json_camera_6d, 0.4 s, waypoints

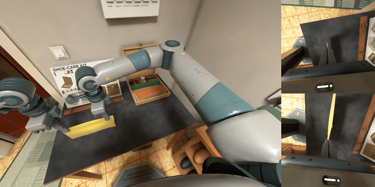R -182 130 507, -1 69 72, -32 -68 66, 3. L -369 176 463, 0 69 72, -33 -68 66, 3. Head -11 46. Camera 598, 0 -69 -72
{"right": {"position": [-0.182, 0.130, 0.507], "rotation": [-0.948, 0.226, -0.226, -0.319, -0.684, 0.656], "gripper": 0.003}, "left": {"position": [-0.369, 0.176, 0.463], "rotation": [-0.945, 0.234, -0.229, -0.327, -0.681, 0.655], "gripper": 0.003}, "head": [-0.201, 0.800]}

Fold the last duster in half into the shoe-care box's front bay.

{"right": {"position": [-0.112, 0.103, 0.531], "rotation": [-0.945, 0.237, -0.224, -0.327, -0.679, 0.657], "gripper": 0.000}, "left": {"position": [-0.300, 0.149, 0.486], "rotation": [-0.945, 0.238, -0.225, -0.327, -0.681, 0.655], "gripper": 0.000}, "head": [-0.202, 0.799]}
